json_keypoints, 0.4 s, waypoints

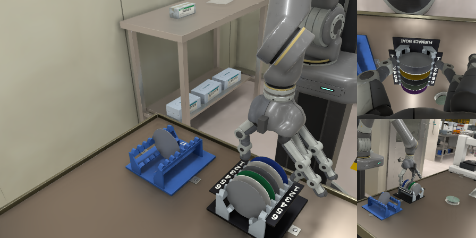R 488 85 110, 0 0 -100, 2 100 0, 101, tips 0 -64 176, 30 124 157, 0 61 178, -30 125 157. Camera 1040 309 605, -63 -56 -54, -64 77 -6
{"arm": {"points": [488.2, 84.9, 230.4, 486.9, 24.5, 110.3, 489.3, 145.6, 110.4], "thumb": [0.0, -63.6, 175.5], "index": [30.3, 123.7, 157.4], "middle": [0.0, 60.8, 178.1], "ring": [-30.3, 124.5, 157.0]}}

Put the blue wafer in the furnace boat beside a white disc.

{"arm": {"points": [488.3, 84.9, 300.4, 486.5, 24.0, 180.3, 489.6, 146.0, 180.4], "thumb": [0.0, -63.7, 175.6], "index": [30.3, 124.0, 157.2], "middle": [0.0, 61.2, 178.1], "ring": [-30.3, 123.6, 158.1]}}
